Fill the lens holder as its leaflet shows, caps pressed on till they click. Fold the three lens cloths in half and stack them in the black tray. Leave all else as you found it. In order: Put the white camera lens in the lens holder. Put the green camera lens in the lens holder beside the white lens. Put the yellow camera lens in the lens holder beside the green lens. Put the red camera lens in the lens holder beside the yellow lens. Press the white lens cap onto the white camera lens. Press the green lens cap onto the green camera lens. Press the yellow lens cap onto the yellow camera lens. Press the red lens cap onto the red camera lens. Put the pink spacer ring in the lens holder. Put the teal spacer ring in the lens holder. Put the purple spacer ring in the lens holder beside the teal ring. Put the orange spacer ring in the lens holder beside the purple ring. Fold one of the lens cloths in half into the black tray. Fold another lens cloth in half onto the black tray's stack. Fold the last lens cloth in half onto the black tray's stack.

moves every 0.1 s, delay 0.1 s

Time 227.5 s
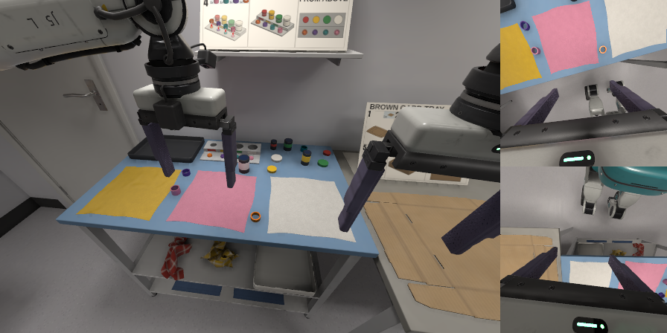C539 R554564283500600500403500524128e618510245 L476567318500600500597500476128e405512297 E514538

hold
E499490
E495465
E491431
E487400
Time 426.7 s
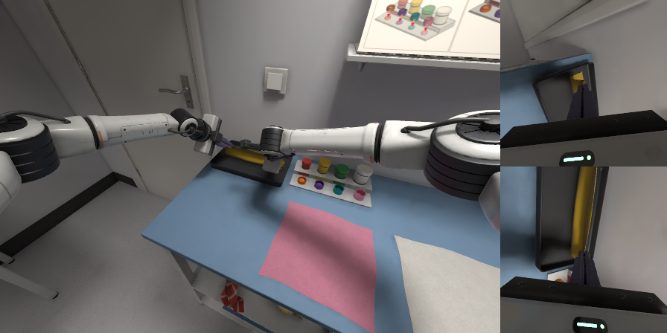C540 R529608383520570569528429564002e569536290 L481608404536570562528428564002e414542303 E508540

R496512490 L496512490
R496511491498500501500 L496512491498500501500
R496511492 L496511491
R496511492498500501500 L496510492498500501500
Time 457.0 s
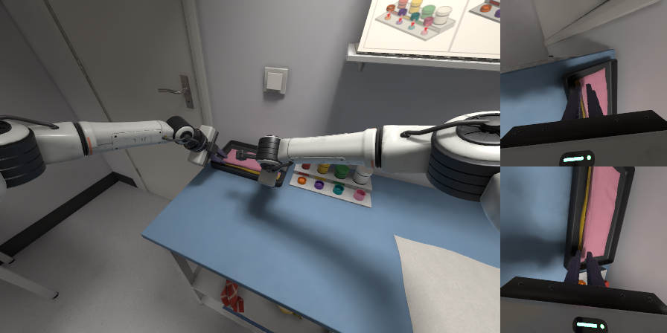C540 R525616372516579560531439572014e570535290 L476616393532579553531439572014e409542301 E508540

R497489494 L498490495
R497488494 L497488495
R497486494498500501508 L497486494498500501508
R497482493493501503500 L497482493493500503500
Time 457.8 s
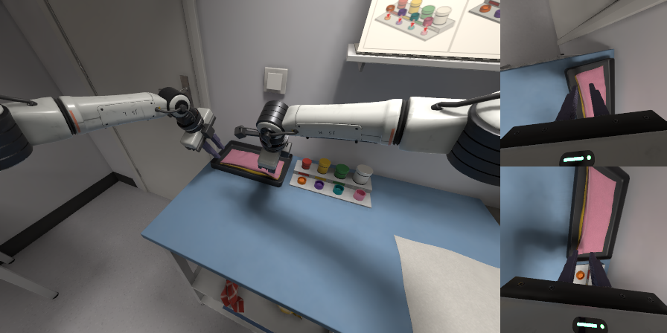C540 R522602366510588546535454581030e572528289 L473602387526588539535454581028e411534301 E508540

R499493498496500502500 L499493497495500502500
hold
hold
hold
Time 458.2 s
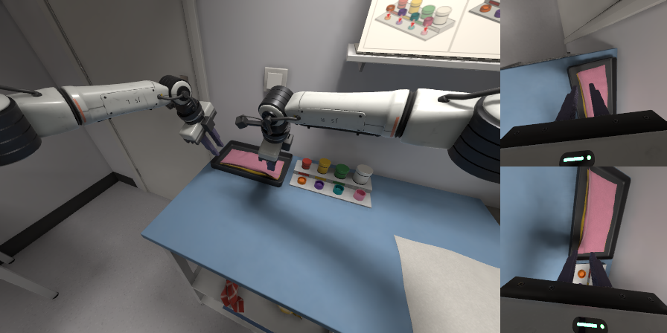C540 R522600366509590542536457583030e572528288 L473600387525590535536458583028e413533302 E508540

L500500500
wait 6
R503500497499499500500 L502500497
R506500494498499501500 L505501492499499501503
R512501489498498501500 L510501485498498501500e502491500
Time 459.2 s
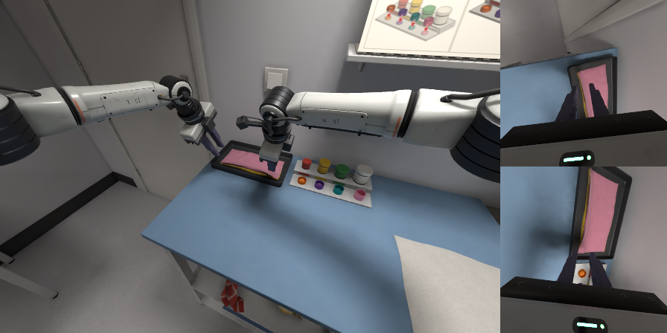C540 R523600365508591542535458584030e573528288 L474600386525590535536458583028e413533302 E508540

R517502483497497501503 L516501478496498501500
R523502477495497502500 L521502471495497502500
R527502473494496502500 L524503466494496502500
R529503471494496502500 L526502463494495502500
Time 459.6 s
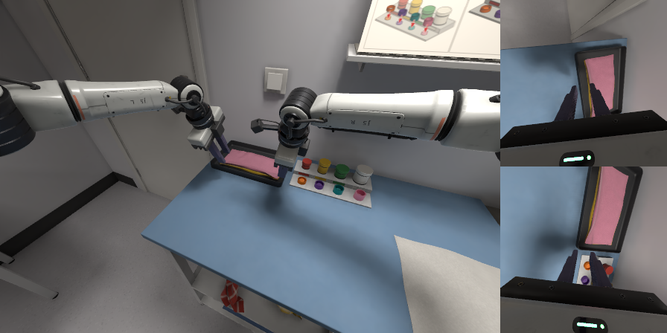C540 R531601357504593537533464587033e584527286 L481601375521593530533464587031e414529302 E508540

R529502470493496502500 L526502462494495502503
R529502470493495502500 L527503462494496502500
R529503470493495502503 L526503462493496502500
R529503470493496502500 L527502462493496502500
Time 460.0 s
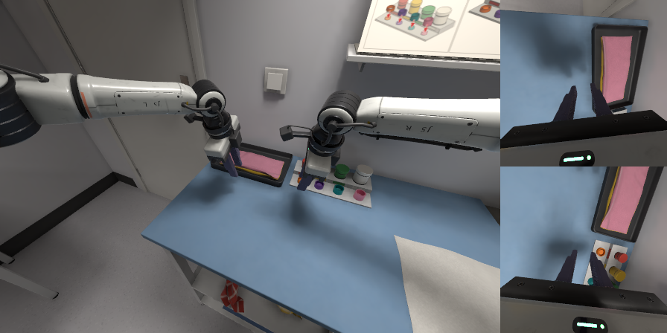C540 R545602342498596528527474593036e604527276 L494602356516596523527474593034e420525303 E508540

R529503470493496501500 L527502462493495502500
R529503470493495501500e526501478 L527503462493495501500
R529503471493495501500e525499476 L527503462493496501503
R529503470493496501500e523502476 L527502462494496501500
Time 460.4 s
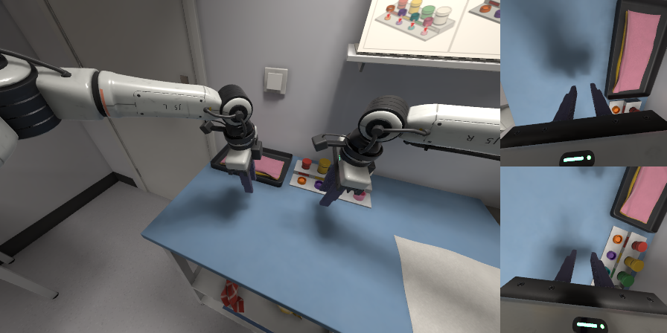C540 R556603330495598519521482596036e613528268 L504603342512598515521483596034e427523304 E508540

R528503470493496501503 L527502462494496501504e523493501
R528503471493496501500 L526502463493496501500
R526502473493496501504 L525502465494496501500
R523502476494496500500 L522503469495496500500
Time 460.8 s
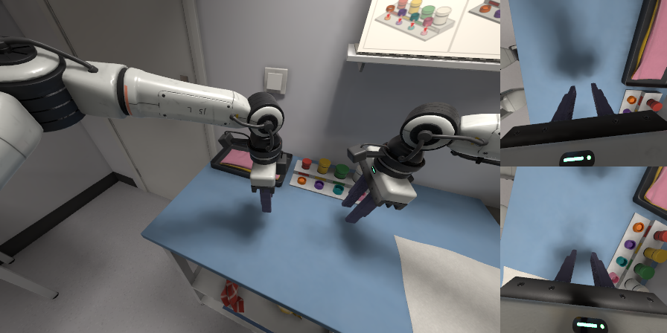C540 R570604316492599508514493599040e625530255 L517604323509599506514493599038e439520304 E508540

R519502480495497500500 L519502474495497500500
R515502484496498500500 L514502480496498500500
R512501488497498500500 L511501485497498500500
R508501492498498500500 L508500489
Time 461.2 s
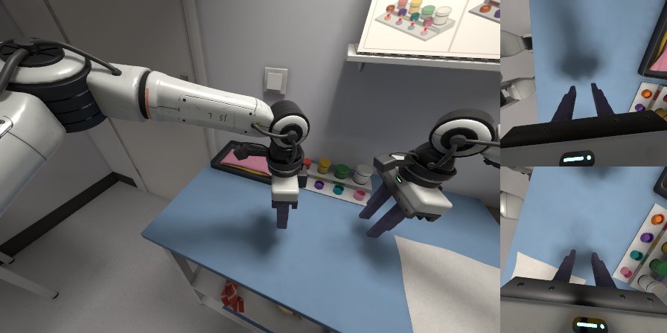C540 R577605309491600502510499599040e629531248 L524605314509600501510499599038e445521305 E508540

R505500495 L506500493499499500500
R503500497 L503500497
R501500499499500500500 L501501499499500500500
hold
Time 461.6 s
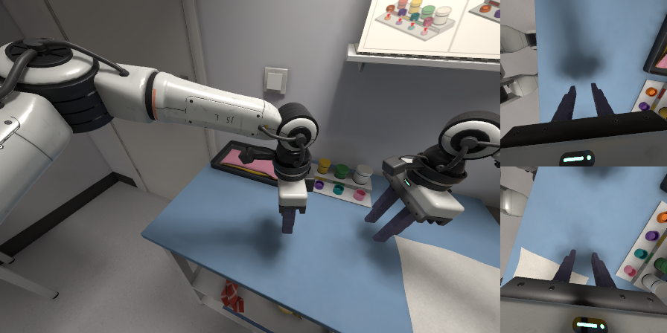C540 R578605307491600501509500600040e630532247 L525605312509600499509500600038e447521305 E508540

L500500500
hold
B500500493
B500500479
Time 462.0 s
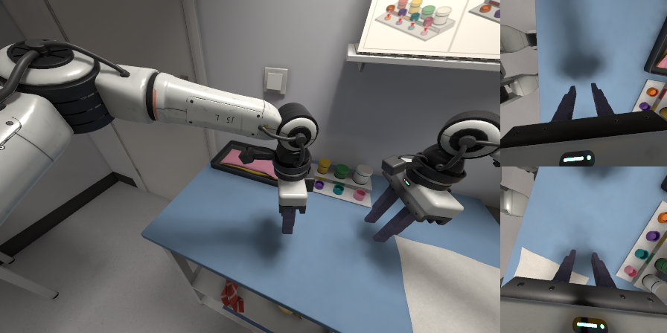C540 R578605307491600501509500600040e630532247 L526605312509600499509500600038e447521304 E508540

R501500500 B500500464
B500500452
R501500499 L501500500 B500500442
L501500500 B500500434
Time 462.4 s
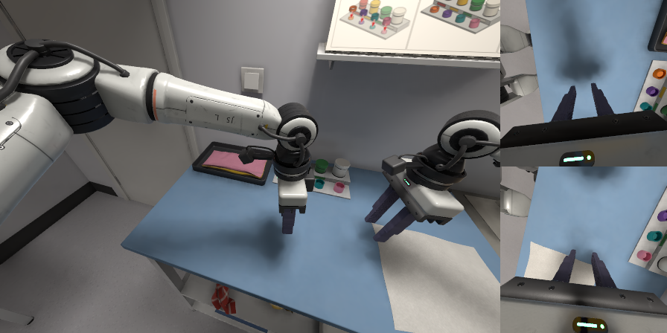C540 R578605307491600501509500600040e629532250 L525605312509600499509500600038e445521303 E508540

B500500429
B500500427
R500500500 B500500429
B500500434
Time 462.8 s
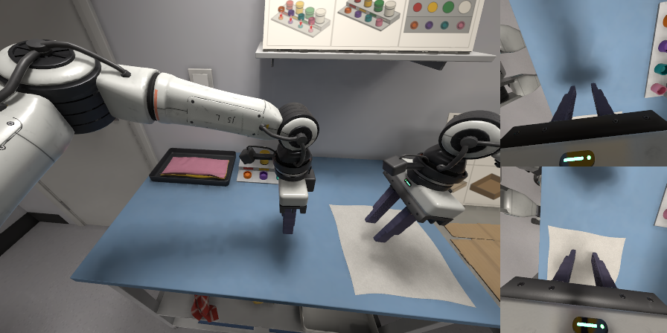C540 R578605307491600501509500600040e629532250 L526605312509600499509500600038e444521303 E508540

B500500442
B500500452
B500500465
B500500479
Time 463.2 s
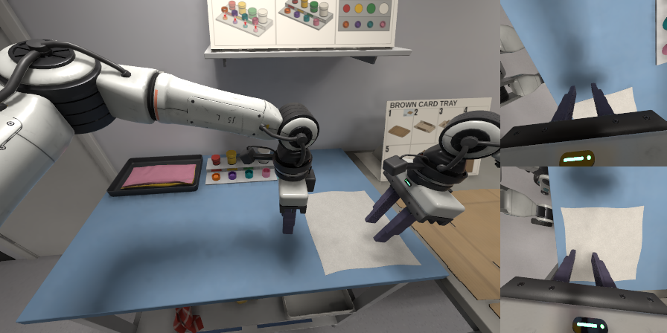C540 R578605307491600501509500600040e630532247 L526605312508600499509500600038e447521305 E508540

R499500501 L499500500
hold
hold
hold
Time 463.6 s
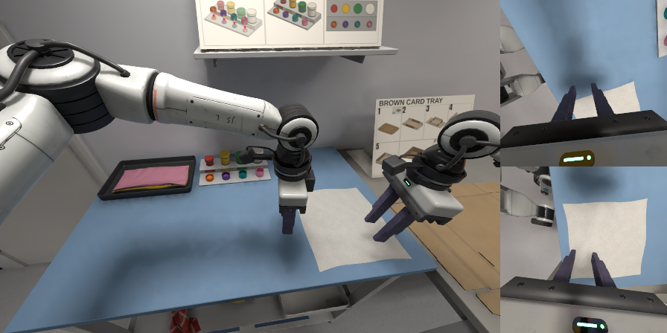C540 R578605307491600501509500600040e630532247 L526605312509600499509500600038e447521304 E508540

R500500500 L500500500
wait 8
R504501503500499500500 L503501502500499500500
R508503508500498500500 L508503504500498500500
R515506515500496500500 L515506507500496500500
